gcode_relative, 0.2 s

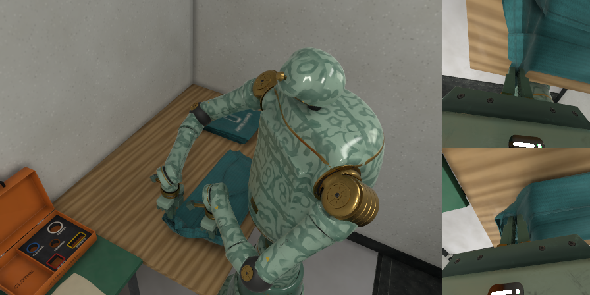R 390 -169 128, 1 1 -100, -69 -73 -1, 6. L 262 -46 129, 0 0 -100, -68 -73 0, 7. Base. Camera 498 663 1203, -24 -71 -66, -96 27 6

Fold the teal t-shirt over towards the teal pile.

T1 G91 G1 X-11.2 Y-12.6 Z21.7 A0.0 B0.0 C0.0 S7.5
T2 G91 G1 X-11.6 Y-13.3 Z21.8 A0.0 B0.0 C0.0 S4.3
